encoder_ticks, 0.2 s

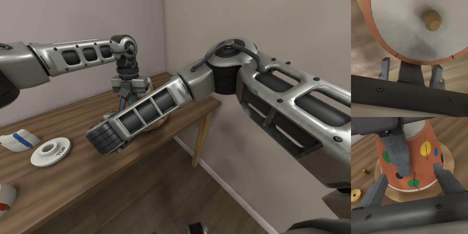R joints 97 -8 -112 97 -142 97 120, 484 73 123, 88 -14 -46, -15 -99 1, 83. L joints 98 13 -100 63 -73 96 35, 505 77 124, -20 5 -98, -23 -97 0, 0. Torso joints 412. Base. Head -10 44. Camera 121 -14 429, 71 -13 -69, -17 -98 0
3147,1954,776,3147,434,3149,3416,83,3160,2197,914,2762,1219,3142,2450,0,412,0,0,2048,1934,2549

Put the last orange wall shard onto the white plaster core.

3171,1943,795,3181,465,3186,3430,83,3160,2199,914,2766,1218,3140,2452,0,412,0,0,2048,1934,2548
